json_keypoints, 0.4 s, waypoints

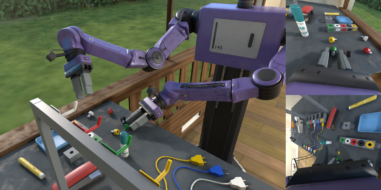R 658 -373 185, 41 55 -73, 14 -83 -54, 36. L 544 -262 20, 76 -47 -45, -53 -85 0, 30. Camera 1092 118 548, -74 -44 -51, -51 86 -1
{"right": {"points": [608.7, -439.1, 272.4, 654.1, -350.0, 200.3, 662.0, -396.6, 169.7]}, "left": {"points": [452.8, -205.4, 74.0, 530.4, -283.1, 19.7, 556.8, -240.9, 19.8]}}

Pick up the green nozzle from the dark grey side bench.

{"right": {"points": [608.5, -439.0, 272.5, 653.9, -349.8, 200.5, 661.9, -396.4, 169.9]}, "left": {"points": [453.4, -205.7, 73.6, 536.9, -274.1, 19.4, 551.6, -250.5, 19.4]}}
